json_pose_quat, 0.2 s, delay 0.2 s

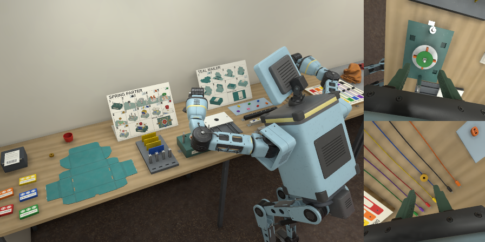R 548 -578 920, -1 0 -100, 66 75 0, 40. L 521 346 972, 0 1 -100, 98 -22 -1, 61. Base. Camera -563 1241 2002, 66 -48 -58, -59 -80 -1
{"right": {"position": [0.548, -0.578, 0.920], "rotation": [0.004, -0.350, -0.937, 0.001], "gripper": 0.040}, "left": {"position": [0.521, 0.346, 0.972], "rotation": [0.005, -0.780, -0.626, -0.001], "gripper": 0.061}, "base": [0.000, 0.000, 0.000]}

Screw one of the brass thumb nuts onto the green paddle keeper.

{"right": {"position": [0.548, -0.579, 0.861], "rotation": [0.003, -0.363, -0.932, 0.001]}, "left": {"position": [0.521, 0.347, 0.977], "rotation": [0.004, -0.780, -0.626, 0.001]}}
